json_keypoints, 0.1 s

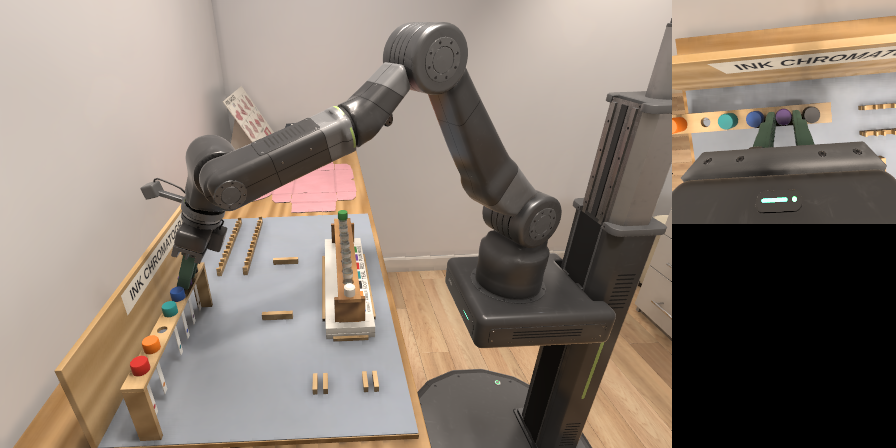R 737 169 132, 37 -1 -93, 0 -100 1, 24. Base. Camera 479 782 539, -2 -89 -46, -100 3 -3
{"arm": {"points": [692.5, 170.0, 243.2, 737.4, 191.1, 131.8, 737.2, 147.2, 132.0]}, "base": [0.0, 0.0, 0.000]}

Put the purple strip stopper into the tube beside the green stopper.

{"arm": {"points": [692.3, 169.7, 243.2, 737.2, 179.1, 131.8, 737.1, 158.7, 131.9]}, "base": [0.0, -0.2, 0.000]}
